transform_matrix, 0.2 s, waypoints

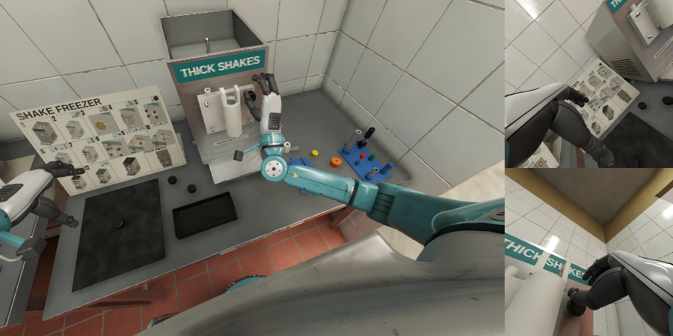R 568 -191 1053, 100 1 1, 0 -35 94, 29, tips 34 27 123, 24 71 125, 6 72 125. L 448 281 968, 31 -5 -95, -94 16 -31, 96, tips 15 12 123, 21 -106 124, 4 -106 125. Base. Camera 138 -23 1344, 53 -20 -82, -35 -94 0
right matrix: -0.017 -0.003 1.000 0.568 0.935 -0.354 0.015 -0.191 0.354 0.935 0.009 1.053; gripper: 0.029; thumb: 0.034 0.027 0.123; index: 0.024 0.071 0.125; middle: 0.006 0.072 0.125
left matrix: -0.166 -0.937 0.306 0.448 -0.986 0.157 -0.054 0.281 0.002 -0.311 -0.950 0.968; gripper: 0.096; thumb: 0.015 0.012 0.123; index: 0.021 -0.106 0.124; middle: 0.004 -0.106 0.125
base: 0.000 0.000 0.000

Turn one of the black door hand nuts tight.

right matrix: 0.001 0.000 1.000 0.568 0.940 -0.341 -0.001 -0.196 0.341 0.940 -0.001 1.038; thumb: 0.013 0.027 0.123
left matrix: -0.166 -0.937 0.306 0.448 -0.986 0.158 -0.052 0.280 0.000 -0.310 -0.951 0.968
base: 0.000 0.000 -0.001
